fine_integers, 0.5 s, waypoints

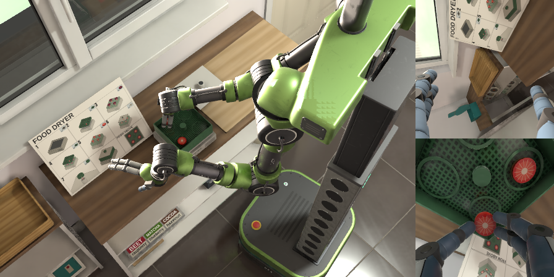R 583 170 147, 13 15 -98, -56 83 5, 24, tips 0 -21 145, 12 20 147, -12 20 146. L 467 489 320, 77 32 -54, -54 -9 -83, 126, tips 0 75 145, 12 -74 147, -12 -74 147. Camera -195 824 1763, 32 -37 -87, -80 -59 -5
58346,16971,14706,-8577,28408,1509,2395,0,-2135,14511,1151,1975,14687,-1152,1963,14630,46703,48893,31969,-17586,13339,-6026,12610,0,7518,14543,1151,-7405,14655,-1152,-7405,14655

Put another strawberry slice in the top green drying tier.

58644,17443,14517,-8560,28351,1560,925,0,-1682,14399,1151,1540,14581,-1152,1673,14542,46676,48801,32034,-17549,13413,-6157,12610,0,7520,14542,1152,-7410,14652,-1151,-7410,14652
